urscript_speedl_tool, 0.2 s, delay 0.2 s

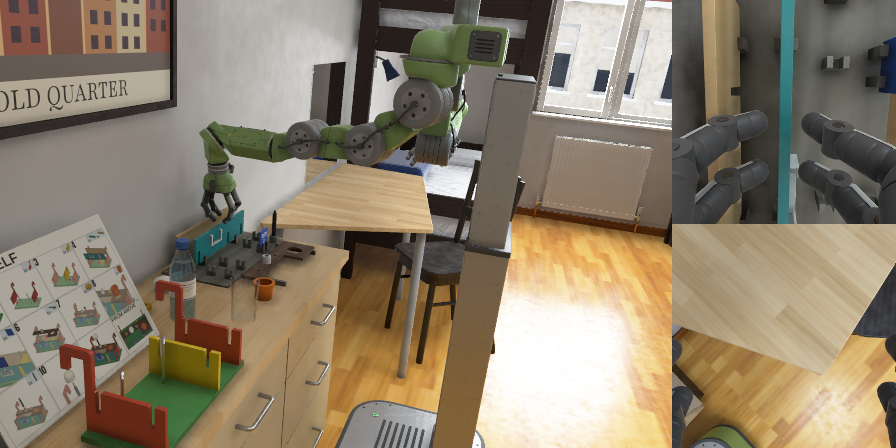R 397 462 2259, -25 90 36, 88 5 48, 126, tips 18 -74 147, 18 74 147, -18 74 147, -18 -74 147. L -297 569 1684, 6 98 20, 96 0 -28, 21, tips 19 18 146, 18 -19 146, -18 -18 146, -18 18 146. Base. Camera 686, 3 32 95, 100 -9 0

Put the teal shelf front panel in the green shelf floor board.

speedl(in_tool([0.000, 0.000, 0.000, 0.00, 0.00, 0.00]), a=5) # right
rq_move(0) # right
set_thumb([0.000, 0.000, 0.000]) # right
set_index([0.000, 0.000, 0.000]) # right
set_middle([0.000, 0.000, 0.000]) # right
set_ring([0.000, 0.000, 0.000]) # right
speedl(in_tool([-0.008, 0.000, 0.043, 0.03, -0.02, -0.04]), a=5) # left
rq_move(212) # left
set_thumb([0.000, 0.000, 0.000]) # left
set_index([0.000, 0.000, 0.000]) # left
set_middle([0.000, 0.000, 0.000]) # left
set_ring([0.000, 0.000, 0.000]) # left
set_base([0.000, 0.000, 0.00])
